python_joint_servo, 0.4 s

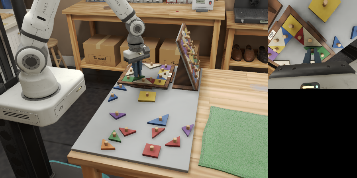R joints -33 23 123 0 33 72, 418 235 952, 1 0 -100, -62 -79 0, 11. Torso joints 538. Base. Camera 752 -755 1504, -29 80 -52, 95 31 -5
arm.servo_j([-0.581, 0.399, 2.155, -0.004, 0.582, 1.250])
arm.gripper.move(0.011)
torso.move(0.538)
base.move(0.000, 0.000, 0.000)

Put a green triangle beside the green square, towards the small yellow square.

arm.servo_j([-0.577, 0.412, 2.167, -0.004, 0.555, 1.246])
arm.gripper.move(0.000)
